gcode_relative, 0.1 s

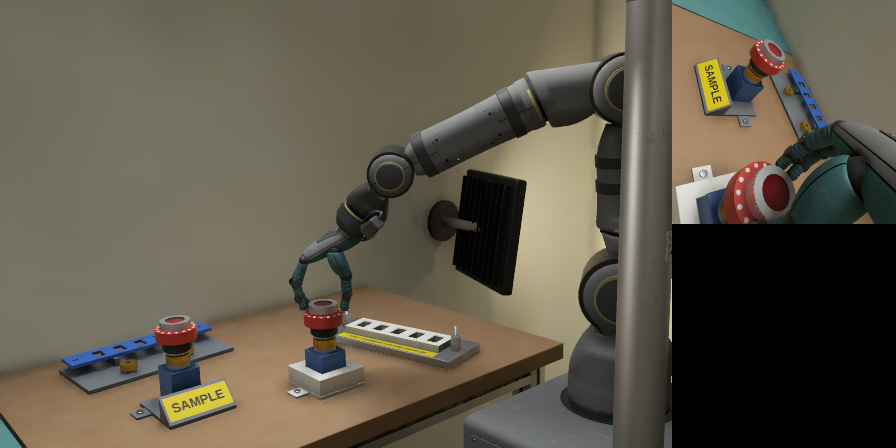R 367 265 127, -1 -1 -100, 83 56 -1, 48, tips 13 9 105, 18 70 105, 4 70 105. Base. Camera -455 858 428, 78 -59 -18, -61 -79 -4

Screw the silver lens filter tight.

G91 G1 X0.0 Y0.0 Z0.0 A0.0 B0.0 C7.9 S48.5
